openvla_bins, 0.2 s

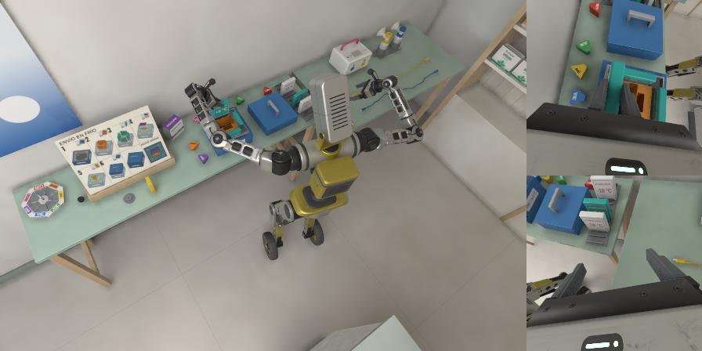R 509 -464 1762, -64 4 77, 51 -73 45, 107. L -230 -388 1694, 52 9 85, 49 78 -39, 23. Base. Camera 1509, 8 -48 -87

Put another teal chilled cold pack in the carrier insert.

128 128 128 128 128 128 249 126 136 144 128 128 128 0 128 128 128
